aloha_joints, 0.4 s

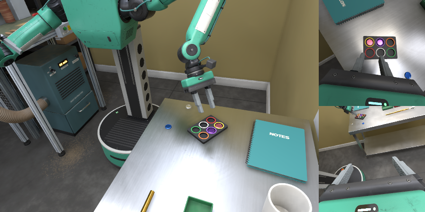R joints 61 32 -34 103 -80 89 -28, 572 -85 267, -2 77 -64, 100 0 -3, 110. L joints 7 116 -43 123 -132 44 101, 413 633 57, 37 41 -83, 74 -68 0, 40. Torso joints 578. Camera 1021 745 542, -71 -35 -61, -37 92 -10
[0.121, 2.017, -0.752, 2.141, -2.299, 0.761, 1.756, 0.36, 1.063, 0.564, -0.599, 1.799, -1.405, 1.546, -0.482, 1.00, 0.578]

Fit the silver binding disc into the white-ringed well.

[0.162, 2.027, -0.811, 2.335, -2.409, 0.853, 1.891, 0.36, 1.065, 0.562, -0.600, 1.798, -1.406, 1.546, -0.482, 1.00, 0.578]
